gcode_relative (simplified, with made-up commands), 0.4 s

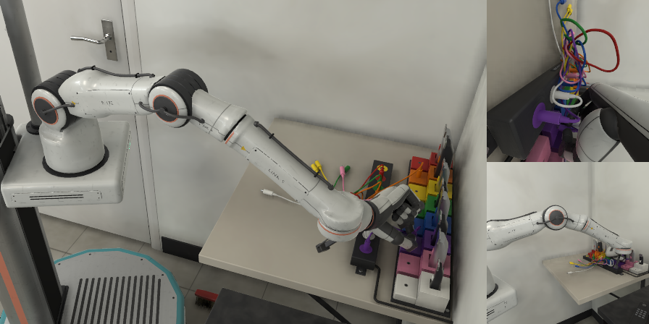R 895 -299 47, 79 -19 -59, 28 96 7, 0, tips 23 52 155, 27 78 158, 9 64 89, -14 61 79, -31 60 72. Base. Camera 391 -1119 919, 8 79 -61, 100 -9 2

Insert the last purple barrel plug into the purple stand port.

G91 G1 X0.4 Y-0.5 Z-0.1 A0.0 B0.0 C0.0 S0.4
M100 (thumb) -0.1 1.1 -0.5
M100 (index) 0.1 -1.0 -1.0
